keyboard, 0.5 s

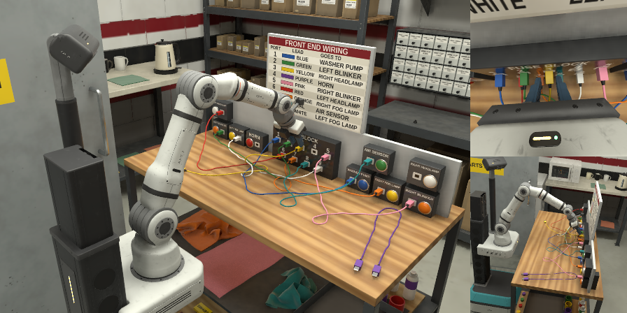R 238 625 1521, 39 83 40, 72 1 -70, 29. Base. Camera 748, 0 41 91, 100 0 0

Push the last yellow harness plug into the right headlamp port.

> a75 r31 s16 q16
